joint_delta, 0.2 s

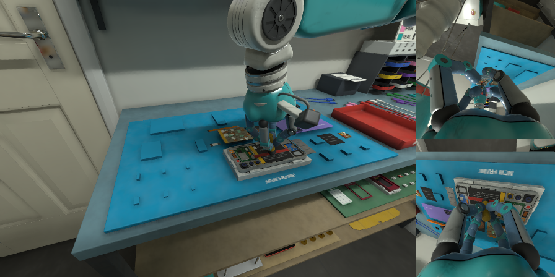R joints 61 58 -73 125 71 -101 45, 338 -278 64, -4 -31 -95, 81 54 -21, 7, tips 0 -10 122, 10 0 122, 0 11 123, -10 0 122. L joints 66 59 -61 124 -86 70 125, 356 123 159, -7 -41 -91, 63 69 -36, 6, tips 0 0 123, 19 0 91, 0 -19 91, -19 0 91. Torso joints 430. Base. Head -27 35. Camera 155 -40 259, 73 -37 -57, -45 -89 0

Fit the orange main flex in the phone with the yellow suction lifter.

R514508508481517516475493t500522484i468500475m500468474r532500474 L499499499499498499499500t500500501i500500500m500500501r500500500 T501 B500500500 E500500
